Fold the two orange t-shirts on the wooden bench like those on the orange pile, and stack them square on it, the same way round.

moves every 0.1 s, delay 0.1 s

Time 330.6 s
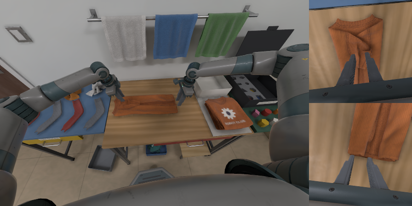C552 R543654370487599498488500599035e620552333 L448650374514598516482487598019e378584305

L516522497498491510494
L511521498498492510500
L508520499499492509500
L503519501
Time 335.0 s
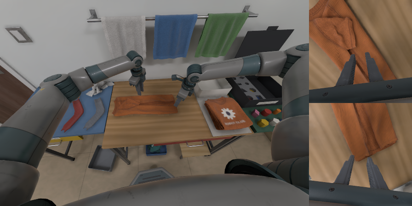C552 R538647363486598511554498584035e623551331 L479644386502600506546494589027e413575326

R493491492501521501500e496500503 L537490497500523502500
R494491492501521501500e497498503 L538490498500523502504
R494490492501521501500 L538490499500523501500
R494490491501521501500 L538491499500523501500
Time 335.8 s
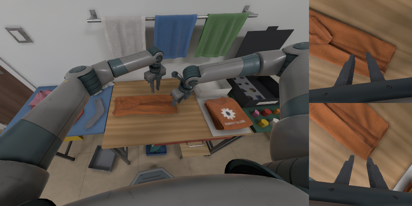C552 R535642358492598519588498548035e620551333 L505639386501600505586496552031e436570331

R495493492500518501500 L534495501500520501500
R495493493500517501500 L532496501500519501500
R495493493501516501500e493498505 L531496501500518501500
R495493493501515501500 L529496502501517501500e537493498
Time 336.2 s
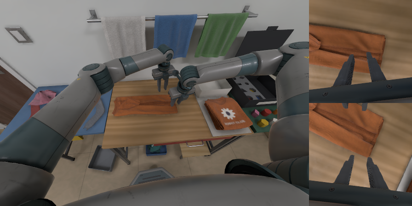C552 R533639356495598521596499528035e618551334 L517638386501600505595498530034e449568331

R496493493501514500500 L527496502501515501500e536492497
R496493495501513500500 L524496503501514501500
R496494495500511500500 L521498502500512501500
R497495495500510501500 L518499502500511501500
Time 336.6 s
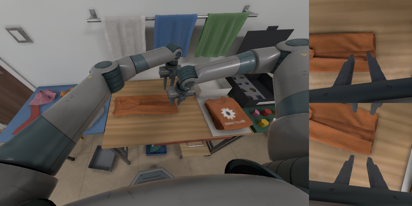C552 R532637354498597523599499512035e615550336 L526637388500600505599500513034e460565330

L512499501
hold
hold
R498499499
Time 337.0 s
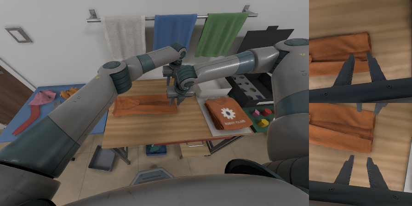C552 R532637353498597522600500507035e614550337 L529637388499600505600500507034e465565329

hold
L499499498
hold
B503498500
B512493500
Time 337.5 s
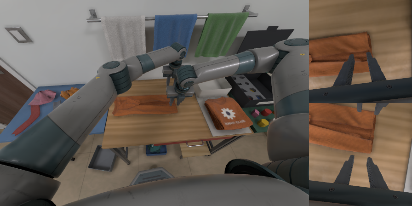C552 R532637354498597522600500507035e615550337 L529637389500600505600500507034e465565329

B522487500
B526485500
B520488500
hold
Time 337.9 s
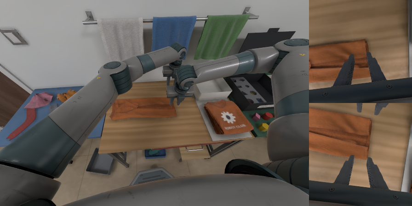C552 R531637353498598522600500507035e614550335 L529638388499600504600500507034e465565327

hold
hold
hold
hold
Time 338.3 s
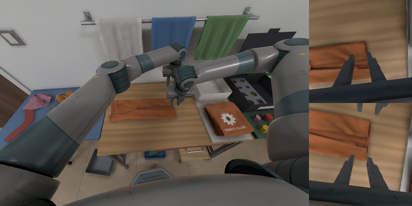C552 R532636354498597523600500507035e615550338 L529636389500600505600500507034e465565330

hold
hold
hold
hold
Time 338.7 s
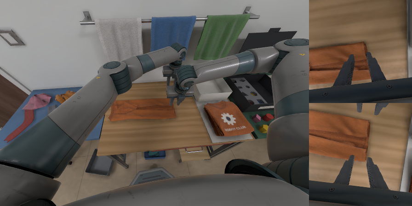C552 R531637353498597522600500507035e614550336 L529637388499600505600500507034e465565328

hold
hold
hold
hold
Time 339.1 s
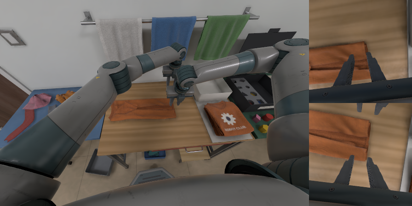C552 R532637353498597522600500507035e614550337 L529637388500600505600500507034e465565329

R499502499e500504500 L499502498e503504499
R499509498e500511500 L498509498e503511499
R499519498e500520500 L498518498e504520499
R499527499e500527500 L499527499e505527498
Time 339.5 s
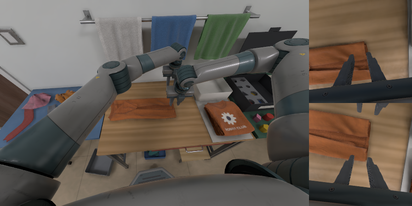C552 R532637353498597522600500507035e615549337 L529637388500600505600500507034e465564329

R499531499e500531500 L499531499e505530498
R499528499e500529500 L499528499e505529499
R499526499e500528500 L499525498e504527499
R499523499e500525500 L499522498e504525499
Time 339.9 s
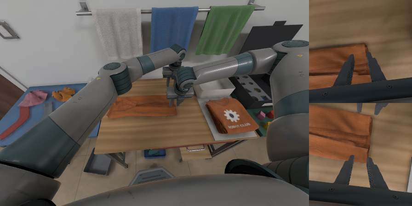C552 R531638353498597522600500507035e614551337 L529639388500600505600500507034e465566329

R499521498e501524500 L499521498e504524499
R500516498e501520499 L499516499e503521500
hold
hold
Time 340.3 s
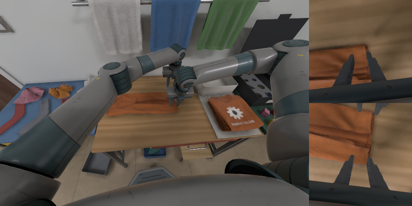C552 R532637353498597522600500507035e614550337 L529637388500600505600500507034e465565329

L499498498
R499499499
L499500498
hold
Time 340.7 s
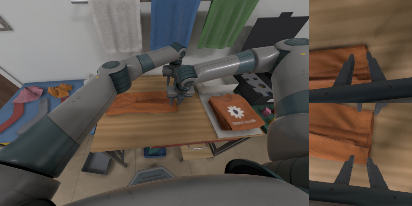C552 R532636353498597522600500507035e615549337 L529636389500600505600500507034e465565329

R499501499 L499501499500500500503
R499505499 L499505498
R499510499500500500503 L498510498
R499515499 L498515498
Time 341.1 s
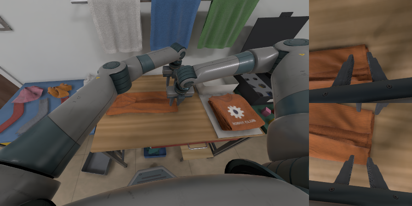C552 R531638354498597522600500507038e614551337 L529638388499600505600500507037e465566329

R499518499 L497518498
R498520499 L497520498
R498519499 L497519498501500500503
R499518498 L497517498
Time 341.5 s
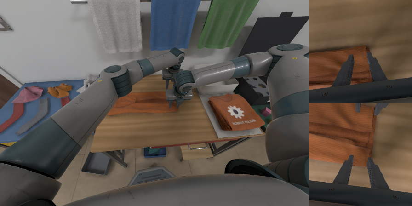C552 R531645353498598522600500507038e613555337 L528645388500600505600500507038e465570328

R499513499 L498513498
R499508499 L499507498
L499503498
hold
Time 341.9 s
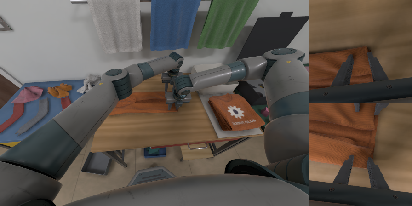C552 R531649353498597522600500507038e613558337 L528649388499600505600500507040e465572328

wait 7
L499498498
hold
hold
hold
hold
R500501499 L499501498
R500502499 L499502498
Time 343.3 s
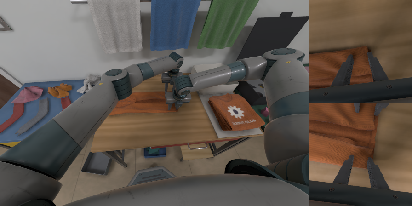C552 R531649354498597522600500507038e613558337 L528649388499600505600500507040e465572328

R500503499 L499504498
R499503499 L499503499
R499503498 L499503499
R499504498 L499503499
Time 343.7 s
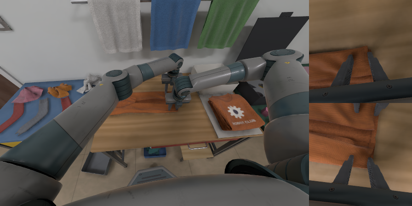C552 R531650354498597522600500507038e613559337 L528650388499600505600500507040e465573328

R499504499 L499504499
L498503499
R499503499 L497503499
R498502499500500500496 L496502499500500500494
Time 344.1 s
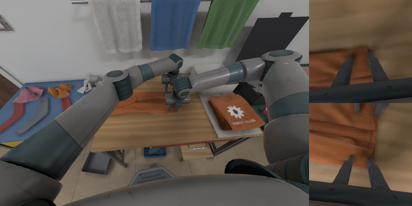C552 R531650354498597523600500507038e613559338 L528651388500600506600500507040e465573328

R497502499 L495503499
R496502499500500500495 L495502499500500500496
R495502499 L495502499
R495502499500500500496 L495502498500500500495
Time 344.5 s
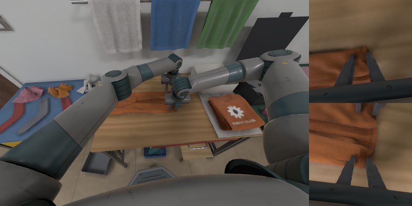C552 R530650354499597523600500507026e612559338 L527651388500600505600500507026e464573328

R495502498 L494503498
R495502498500500500495 L494503498500500500495
L494502499
R496502499500500500495 L495502499500500500495
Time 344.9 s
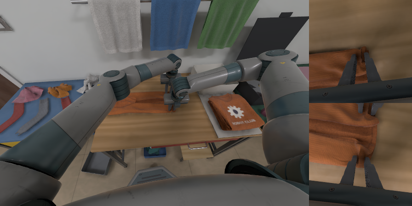C552 R529650354499597523600500507017e610559339 L526651388500600505600499507017e462574329

R496503499 L495502499
R495502499500500500495 L495503499500500501495
R494502499 L493503499
R494502499500500501494 L493502499500500501494
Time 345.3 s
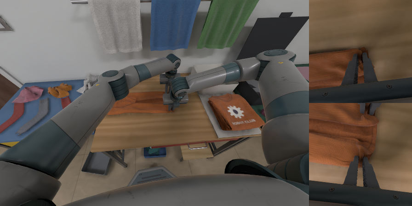C552 R528650354499597523600499507012e609560340 L525651388500600505600500507013e461574329

R495503499500500501494 L493503499500500500494
L495503499500500500495
R498502499
L498502499
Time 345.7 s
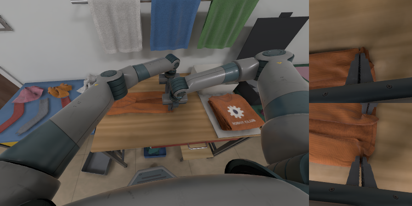C552 R527650354498597523600500507006e609560340 L524651388500600505600500507002e460574329

hold
hold
L497503499
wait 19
R499503499
hold
R499502499
hold
hold
hold
hold
hold
hold
R499503499
hold
R499502499
hold
hold
hold
hold
hold
R499503499
hold
R499502499
hold
hold
hold
R499503499
hold
R499502499
hold
hold
hold
R496497499500500499500 L495498499500500500500
R493492498500500498500 L491492499500500499500
R489485498500500497490 L488486499500500498500
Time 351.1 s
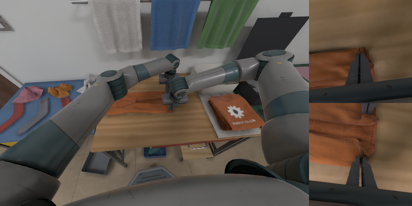C552 R526650353499597523600500507006e607560341 L523650388500600505600500507002e458574329

R487480498500500497500 L486479498500500497500
R485476497500500497500 L485475497500500497500
R485475497500500496500 L485474497500500497500
R485475498500500496500 L485475498500500497500
